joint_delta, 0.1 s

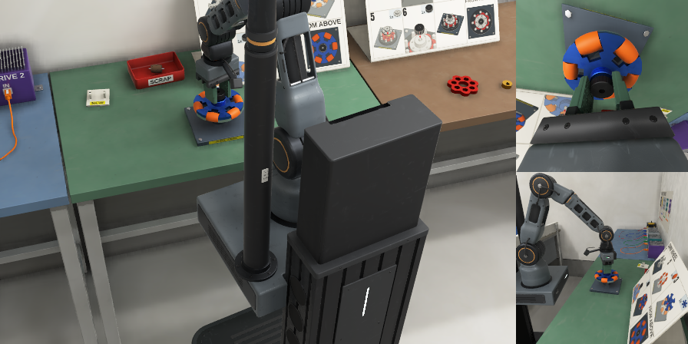R joints -3 14 121 0 45 -9, 434 21 98, 0 0 -100, -21 98 0, 33. Torso joints 460. Base. Camera -918 626 1207, 65 -35 -68, -46 -89 2

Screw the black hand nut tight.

R499502497498504777469 B500500500
